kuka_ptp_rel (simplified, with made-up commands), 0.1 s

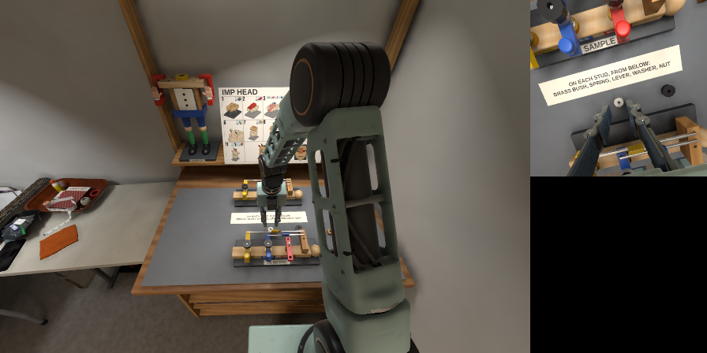R joints -10 34 4 115 -4 31 17, 452 102 934, -1 0 -100, 0 -100 0, 31. Torso joints 446. Base. Camera 3 133 1588, 73 -2 -68, -2 -100 0

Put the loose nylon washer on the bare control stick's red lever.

PTP_REL {A1 0.05, A2 1.01, A3 -0.11, A4 -0.11, A5 -0.10, A6 -0.87, A7 -0.06}
